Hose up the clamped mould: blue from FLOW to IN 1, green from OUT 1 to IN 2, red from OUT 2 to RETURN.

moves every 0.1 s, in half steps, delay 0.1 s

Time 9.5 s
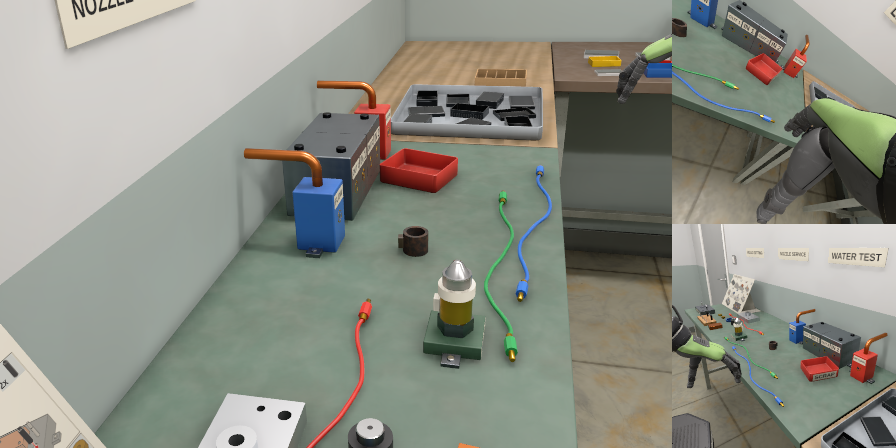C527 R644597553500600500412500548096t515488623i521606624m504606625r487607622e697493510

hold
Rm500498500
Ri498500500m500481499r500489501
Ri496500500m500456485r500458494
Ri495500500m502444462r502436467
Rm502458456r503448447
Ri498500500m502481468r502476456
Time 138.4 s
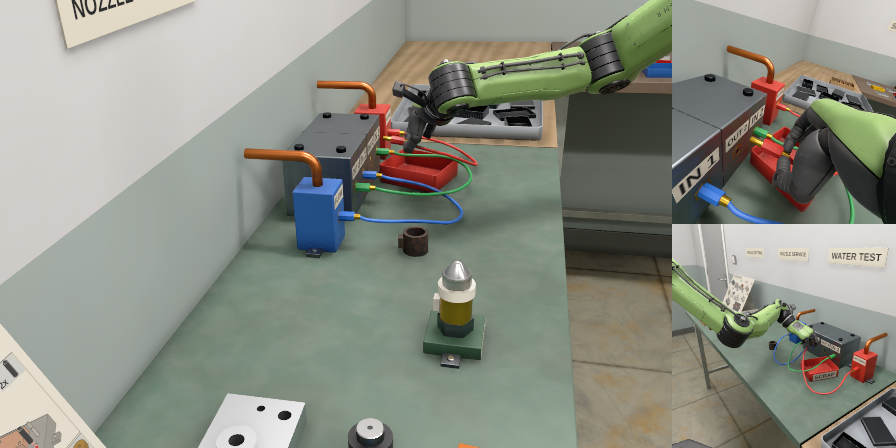C527 R528617558467592522520484597000t518535606i519554608m506545563r490543556e612576538

R488552514485516496500
R491550508490508499500
R495530503494502500500
Rt501511495i502490494
R500500500t500507497i501493496r500500499
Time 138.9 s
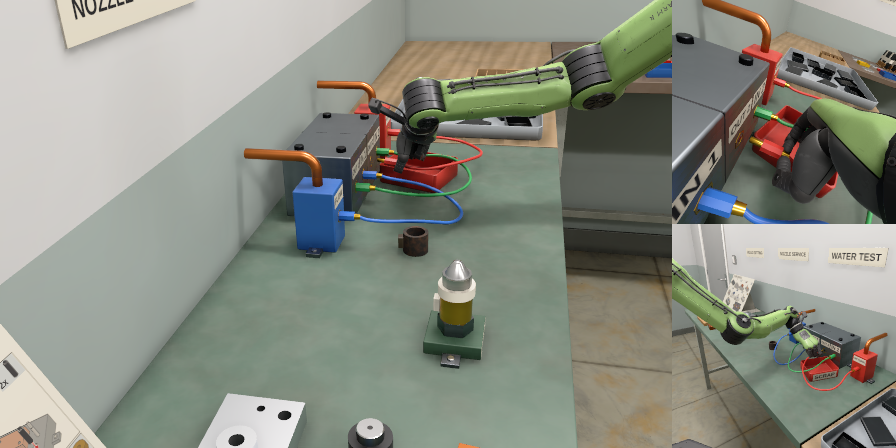C527 R526629561474595516533494594000t518535606i519554608m506545563r490543556e604579530

Rt500506497i501494497
hold
R497498503498494487500
R493496505495490478500
R492496504494492482500
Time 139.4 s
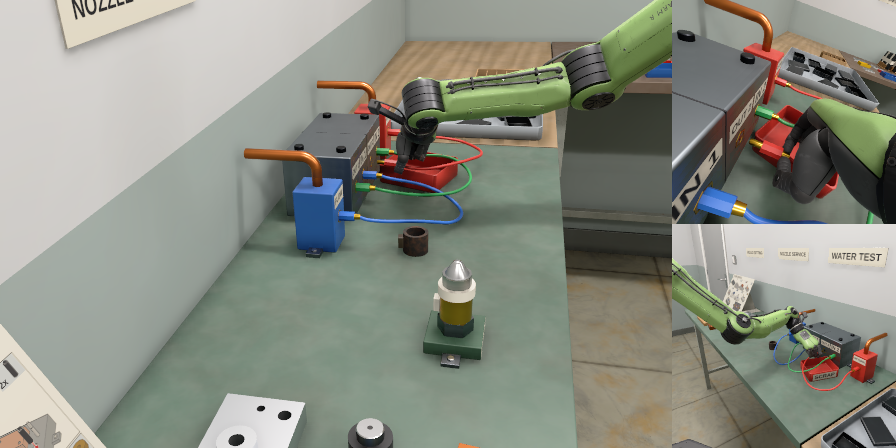C527 R526630561477596515531493595000t517535606i519554608m506545563r490543555e603578529

R493498502
R493498502
R490498502499500502500
R490500502497500500500
R489500501497500500500
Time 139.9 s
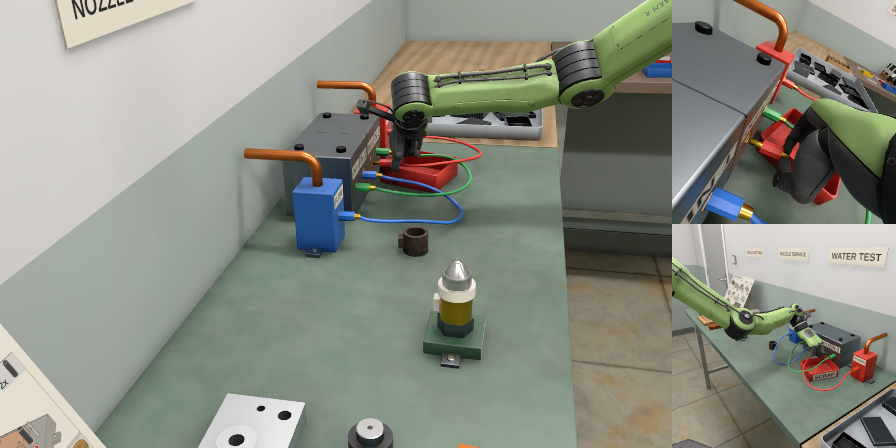C527 R524629562484598511527494596000t517535606i519554608m506545563r490543555e599577527

R489498501
R487496502497500503500
R485498503t502508496i502492495
R480498502497500503500t503509496i502490495
R494504500500500500500t503511495i502489494
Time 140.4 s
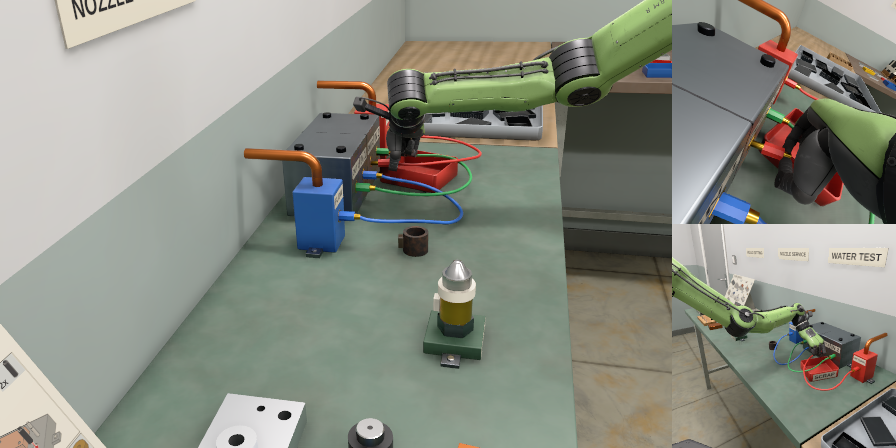C527 R523629562484598509528496596000t515535606i519555608m506545563r490543555e597576526

Rt504511495i502488493
hold
hold
hold
R500496500
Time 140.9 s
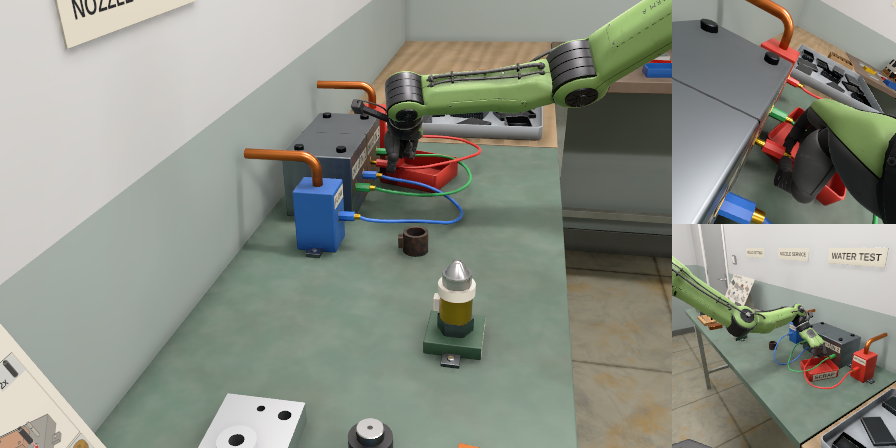C527 R522630562484598509528496596000t516536606i519555608m506545563r490543555e597576526

Rt502510495i502489493
Ri502488493
R494498500t503515491i503484489r500500501
R487496500497500500500t503516491i502483488
R481494497496500502500
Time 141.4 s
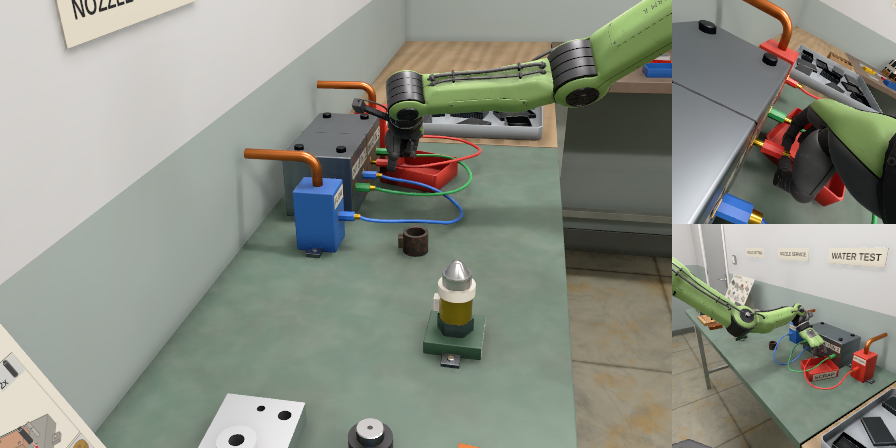C527 R522630563484598509528496596000t517537605i520555609m506545563r490543555e596576526

R479494497496498502500
R479496500496498502500
R477496499496498502500
R473494498495498503500
R467494498495498503500
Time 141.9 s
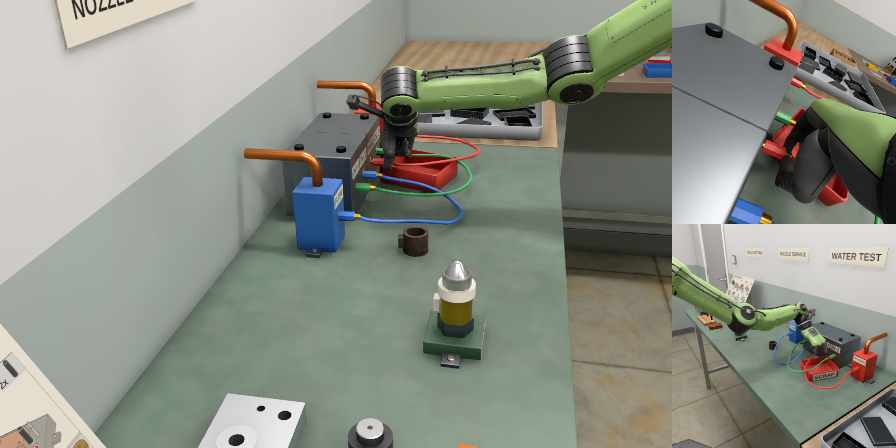C527 R520629563484599505529500596000t515537605i519555608m506545563r490543556e593574524

R469494500
R476494503
R479494506
R478496507
R478496507
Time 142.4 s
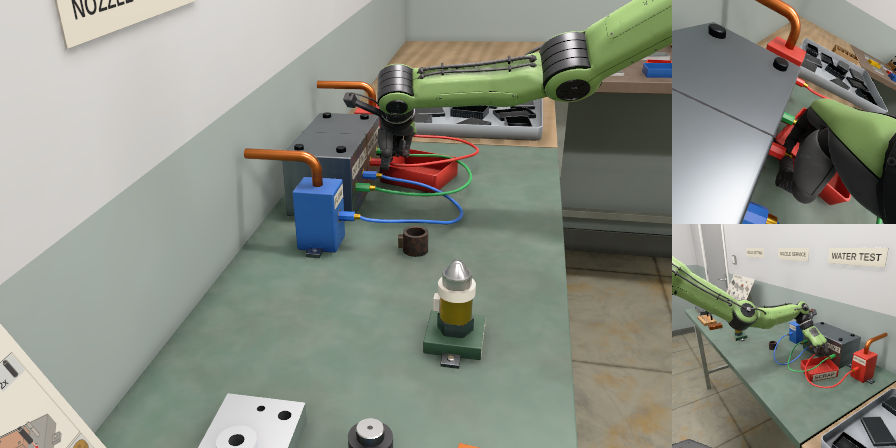C527 R519629563483599503529502596000t515537605i519555609m506545563r490543556e591573523

hold
hold
R485496505502496501500
R492498504504496501500
R497498503
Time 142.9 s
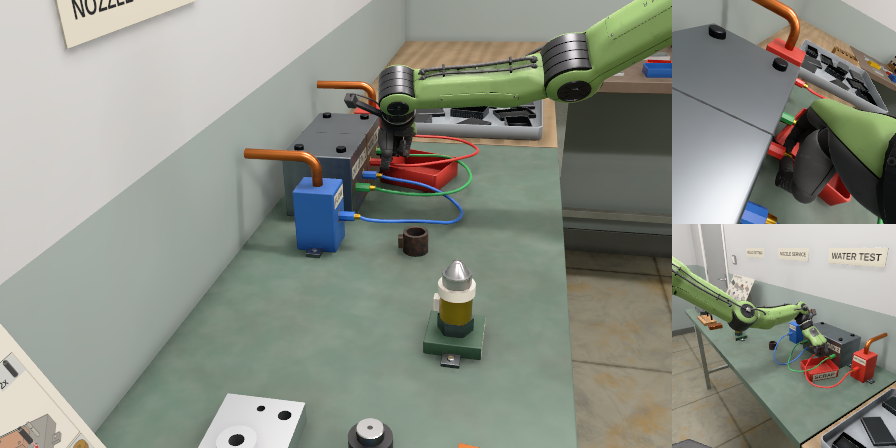C527 R519629563483598505529500596000t515537605i519555608m506545563r490543556e591573523

R504498501504498498500
R507500501
R507500501501500498500
Rt502512494i503487492r500500499
Rt502513493i503486491
Rt502515492i503485490
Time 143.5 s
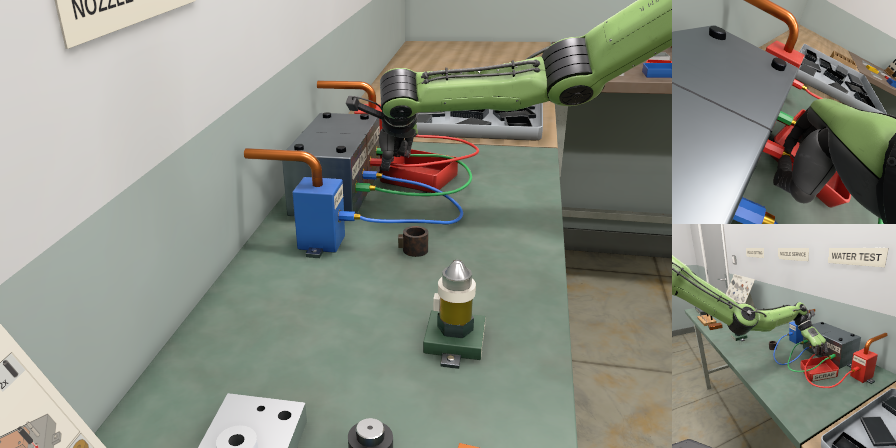C527 R519629563483598507528498596000t517537605i519555608m506545563r490543556e594575525

Rt503516491i504483489
hold
R504500501t502511494i502490492m500500502r500499503
R502500501t501501499i500502497m500499507r500497506
Rt500493501i499510499m500499506r500498506
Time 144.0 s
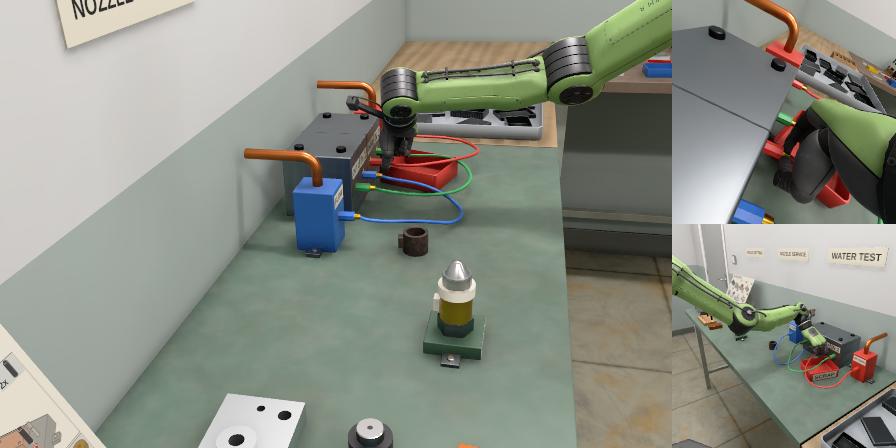C527 R519629563483598507528498596000t517536605i519554608m506545564r490543557e594575525

Rt500492502i498512500m500499509r500498507
Rt500492502r500500506
R498496499t500496500i500504500r500500504
R507478495503502497500t500500499
R518456491507502495500i500499500
